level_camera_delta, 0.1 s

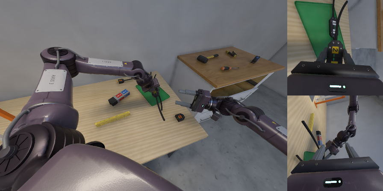R 182 363 326, -95 4 31, -1 -100 9, 68. L 78 485 517, 37 79 48, 88 -47 10, 50. Base. Head 29 47. Camera 1432, 0 73 68, 100 0 0

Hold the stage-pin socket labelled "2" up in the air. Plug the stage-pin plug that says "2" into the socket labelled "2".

R502497498 L498513512502493517490 B500500500 E500500
